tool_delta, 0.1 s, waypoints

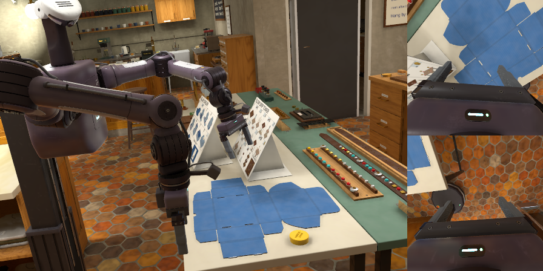R -100 462 748, 0 100 0, 5 0 -100, 110. L 86 489 1337, 27 96 -9, -64 12 -76, 110. Base. Camera 687, -3 30 95, 99 11 0

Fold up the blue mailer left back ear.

R499500499500500500500 L465475526505493452500 B500500500
